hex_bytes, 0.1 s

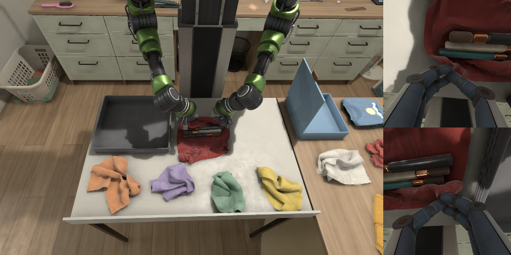R -1 804 577, -1 96 28, -100 1 -7, 0, tips 0 -13 143, 12 -2 144, -12 -2 144. L 157 806 588, 0 96 28, -100 1 -5, 0, tips 0 9 146, 12 -3 147, -12 -2 148. Base. Camera 868, 3 83 55, 100 -3 0

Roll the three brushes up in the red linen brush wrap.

85B8028018117D47FCFFF80080080080080080080080080084C8078068027BA7FEFFF800800800800800800800800800800800800
